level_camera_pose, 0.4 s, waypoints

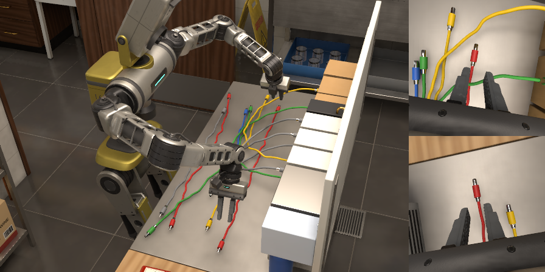R 17 1203 1120, -14 90 -41, -95 0 32, 24. L 254 1192 1775, 17 91 37, 92 -1 -39, 23. Base. Camera 1297, -2 62 79, 100 4 0
R504801530486590459405500532024 L564798694517591537592499461023 B500500500

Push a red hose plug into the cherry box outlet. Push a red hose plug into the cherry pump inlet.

R504810525485591460406500534024 L564810697515591540593501464023
